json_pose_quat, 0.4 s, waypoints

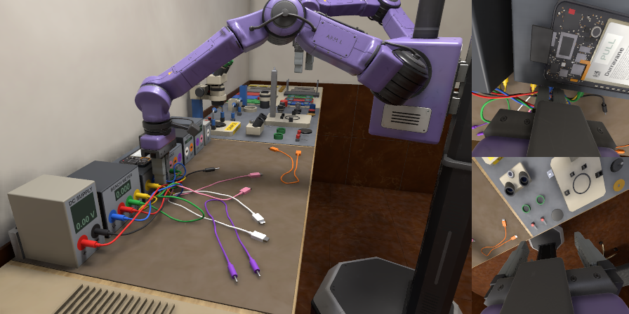R 447 -142 260, 0 0 -100, 0 -100 0, 94. L 538 543 50, 0 0 -100, 31 -95 0, 10. Base. Camera -36 1086 412, 50 -78 -37, -84 -54 0
{"right": {"position": [0.447, -0.142, 0.260], "rotation": [0.001, -1.000, 0.001, 0.001], "gripper": 0.094}, "left": {"position": [0.538, 0.543, 0.050], "rotation": [0.001, -0.988, -0.156, -0.002], "gripper": 0.010}, "base": [0.000, 0.000, 0.000]}

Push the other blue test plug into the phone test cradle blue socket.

{"right": {"rotation": [0.002, -1.000, 0.001, 0.001]}, "left": {"position": [0.536, 0.541, 0.050], "rotation": [0.001, -0.988, -0.156, -0.003], "gripper": 0.025}, "base": [0.000, 0.000, 0.001]}
